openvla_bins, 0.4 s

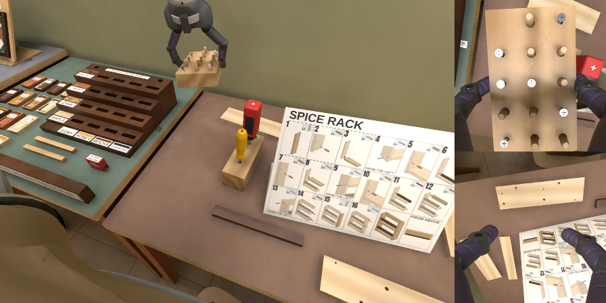R 382 134 219, 0 67 74, -86 -38 35, 70, tips 0 -44 146, 0 43 147. L -64 -212 527, 10 45 89, 99 2 -12, 82, tips 0 52 146, 0 -47 147. Base. Camera 586, 0 -67 -74

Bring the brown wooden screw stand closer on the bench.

128 128 128 128 128 128 142 128 128 128 128 128 128 115 167 177 136 137 141 136 128 128 128 128 128 128 128 128 128
